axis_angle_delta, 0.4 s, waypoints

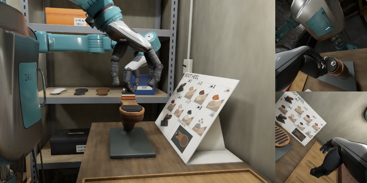R 415 -230 267, 0 0 -100, 100 -10 0, 69, tips 15 5 124, 21 89 126, 4 89 125. L 484 97 203, 0 -1 -100, 80 60 -1, 10, tips 15 -32 125, 24 -58 125, 6 -56 125. Base. Camera 307 -702 314, 24 96 -15, 97 -24 2

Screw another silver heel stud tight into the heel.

right position: -0.1 0.1 0.0; rotation: -0.08 0.31 0.95 0.6; gripper: 7.0; thumb: 0.1 0.0 0.0; index: 0.0 0.0 0.0; middle: 0.0 -0.1 0.0
left position: 0.0 0.1 0.2; rotation: 0.02 0.00 1.00 44.0; gripper: 1.7; thumb: 0.0 0.2 -0.1; index: 0.0 -0.3 0.0; middle: 0.0 -0.3 0.0
base: 0.0 0.1 0.0
